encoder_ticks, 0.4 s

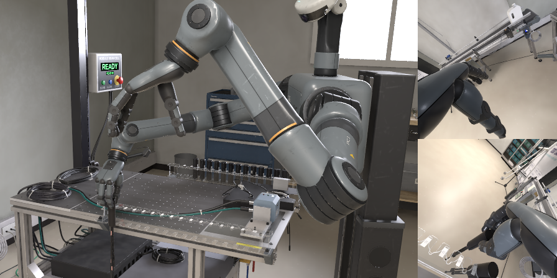R joints 56 40 -54 67 94 -57 -48, 672 -131 63, 1 0 -100, 32 95 0, 17, tips 17 29 123, 25 63 125, 6 62 124, -14 43 56. L joints 14 69 29 127 75 -105 30, 462 393 414, 0 0 -100, -100 0 0, 96, tips 17 13 122, 29 -106 123, 6 -107 125, -18 -107 121. Torso joints 712. Base. Camera 328 1175 570, 3 -98 -21, -100 -3 3
2684,2505,1429,2813,3120,1397,1505,17,17,29,123,25,63,125,6,62,124,-14,43,56,2204,2835,2374,3498,2899,854,2385,96,17,13,122,29,-106,123,6,-107,125,-18,-107,121,712,0,0,2048

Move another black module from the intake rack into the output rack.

2687,2511,1432,2823,3122,1392,1520,2,20,52,115,24,49,120,6,52,120,-13,42,57,2204,2835,2376,3499,2899,854,2384,96,17,13,122,29,-106,123,6,-107,125,-18,-107,121,712,0,0,2048
